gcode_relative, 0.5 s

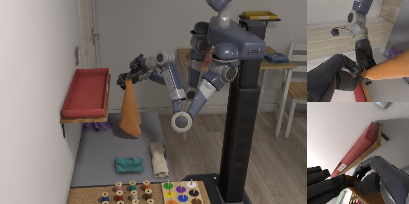R 513 21 311, 1 100 4, 100 -1 0, 0, tips 16 44 121, 24 56 124, 6 54 123, -10 40 61, -21 40 55. L 493 28 347, 82 0 -58, 1 100 0, 0, tips 17 -45 123, 23 -54 124, 7 -51 123, -10 -43 56, -22 -41 51. Base. Camera 524 1514 942, -9 -89 -44, -100 10 0

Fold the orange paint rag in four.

T1 G91 G1 X-0.8 Y1.2 Z0.0
T1 M100 (thumb) -0.1 0.9 0.0
T1 M100 (index) -0.3 -1.3 -0.2
T1 M100 (middle) -0.1 -1.5 -0.5
T1 M100 (ring) 0.1 0.9 -3.1
T1 M100 (little) -0.5 1.3 -2.7
